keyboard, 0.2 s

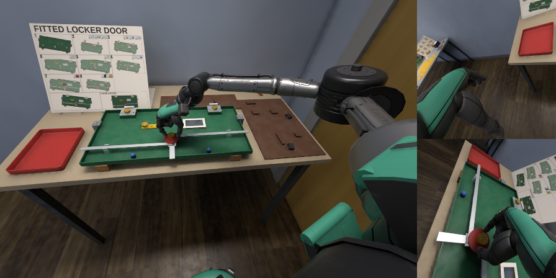R -113 418 445, 1 100 -3, -98 2 21, 20, tips 15 22 124, 15 72 125, 7 43 70, -10 40 62, -22 40 56. L -522 238 27, 0 100 1, 76 1 -65, 96, tips 15 12 123, 21 -106 124, 4 -106 125, -13 -107 122, -28 -104 102. Base. Head -30 40. Camera 498, 4 70 71, 100 -5 0

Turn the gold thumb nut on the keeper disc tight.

R> a3 f1 i1 middle 0 1 1 ring 0 0 1 little -1 0 1
